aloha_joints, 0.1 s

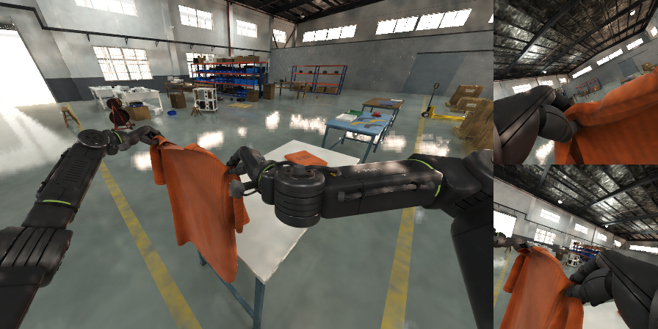R joints 108 41 -91 135 28 -70 116, 489 2 1421, 51 54 -67, 81 -6 58, 0, tips 13 37 105, 19 46 107, 4 45 106, -10 38 102, -23 40 92. L joints 75 31 -30 44 94 -49 -31, 766 270 1389, 47 -55 -70, -74 19 -65, 0, tips 11 -42 101, 17 -48 105, 2 -49 106, -10 -41 103, -23 -43 92. Torso joints 940. Base. Head -5 30. Camera 146 -7 1635, 86 -7 -50, -9 -100 0
[1.315, 0.540, -0.524, 0.775, 1.640, -0.860, -0.533, 0.00, 0.011, -0.042, 0.101, 0.017, -0.048, 0.105, 0.002, -0.049, 0.106, -0.010, -0.041, 0.103, -0.023, -0.043, 0.092, 1.887, 0.717, -1.580, 2.354, 0.497, -1.223, 2.027, 0.00, 0.013, 0.037, 0.105, 0.019, 0.046, 0.107, 0.004, 0.045, 0.106, -0.010, 0.038, 0.102, -0.023, 0.040, 0.092, 0.940, 0.000, 0.000, 0.000, -0.086, 0.524]

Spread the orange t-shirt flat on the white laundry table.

[1.257, 0.531, -0.517, 0.768, 1.648, -0.832, -0.576, 0.00, 0.018, -0.067, 0.084, 0.017, -0.027, 0.095, 0.004, -0.037, 0.100, -0.010, -0.042, 0.103, -0.023, -0.043, 0.092, 1.814, 0.709, -1.637, 2.377, 0.382, -1.230, 2.075, 0.00, 0.018, 0.075, 0.079, 0.015, 0.021, 0.094, 0.004, 0.031, 0.098, -0.010, 0.039, 0.102, -0.023, 0.040, 0.092, 0.941, 0.000, 0.000, 0.000, -0.086, 0.524]
